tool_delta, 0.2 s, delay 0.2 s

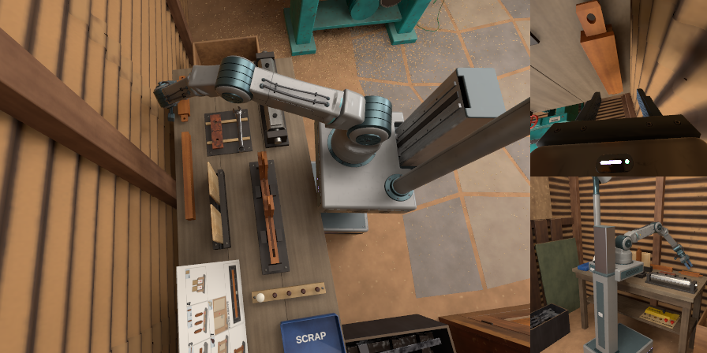R -370 988 670, -15 78 61, -99 -13 -8, 65. Base. Camera 1072, 0 96 29, 100 0 0

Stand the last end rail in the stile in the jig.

R498490514505488483500 B500500500
